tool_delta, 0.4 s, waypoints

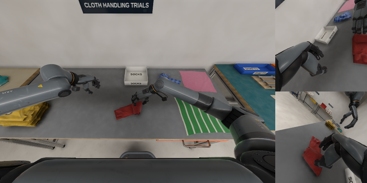R 13 567 336, -21 98 -4, -96 -22 -16, 46, tips 17 15 124, 26 78 125, 6 78 124, -15 78 121. L -275 446 368, 0 100 1, -45 1 -89, 36, tips 17 -21 123, 26 -73 125, 6 -73 125, -15 -73 121. Base. Head 0 52. Camera 1455, 0 79 62, 100 0 0

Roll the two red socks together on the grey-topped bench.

R506478506474493524501t500499500i500500499m500501500r500499500 L500500500500500500501t500500500i500500500m500500500r500500500 B500500500 E500500
